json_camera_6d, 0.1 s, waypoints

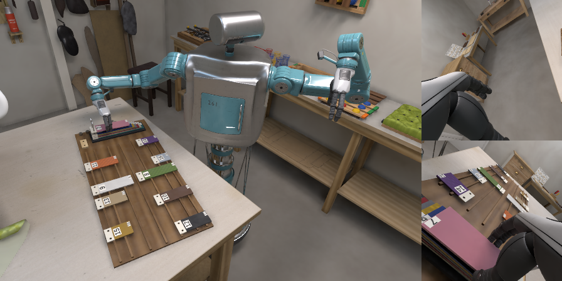R -539 -79 1526, -5 81 59, 48 54 -69, 52, tips 15 13 124, 21 80 126, 4 80 125. L 419 -111 1015, -6 80 59, 23 -57 79, 96, tips 15 12 123, 21 -106 124, 4 -106 125. Base. Camera 937, 5 -81 -59
{"right": {"position": [-0.539, -0.079, 1.526], "rotation": [0.875, -0.247, 0.416, 0.481, 0.539, -0.691], "gripper": 0.052, "thumb": [0.015, 0.013, 0.124], "index": [0.021, 0.080, 0.126], "middle": [0.004, 0.080, 0.125]}, "left": {"position": [0.419, -0.111, 1.015], "rotation": [-0.972, -0.180, 0.149, 0.226, -0.567, 0.792], "gripper": 0.096, "thumb": [0.015, 0.012, 0.123], "index": [0.021, -0.106, 0.124], "middle": [0.004, -0.106, 0.125]}, "base": [0.000, 0.000, 0.000]}

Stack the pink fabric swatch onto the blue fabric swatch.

{"right": {"position": [-0.539, -0.071, 1.532], "rotation": [0.878, -0.248, 0.410, 0.477, 0.538, -0.695], "gripper": 0.037, "thumb": [0.017, 0.041, 0.119], "index": [0.021, 0.062, 0.123], "middle": [0.005, 0.070, 0.123]}, "left": {"position": [0.419, -0.111, 1.015], "rotation": [-0.973, -0.177, 0.151, 0.226, -0.566, 0.793], "gripper": 0.096, "thumb": [0.015, 0.012, 0.123], "index": [0.021, -0.106, 0.124], "middle": [0.004, -0.106, 0.125]}, "base": [0.000, 0.000, 0.000]}
